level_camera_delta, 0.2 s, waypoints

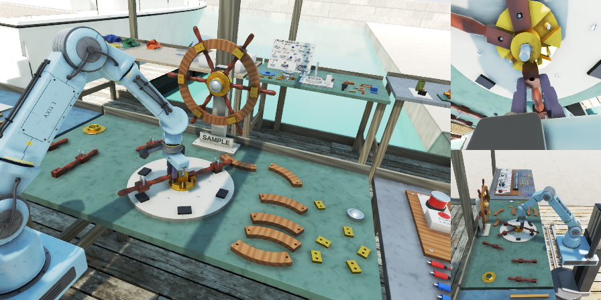R -145 575 880, -7 100 6, 63 9 -77, 21. Base. Camera 651, 4 48 88, 100 -8 0

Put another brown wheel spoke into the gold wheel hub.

R499503500499501502479 B500500500
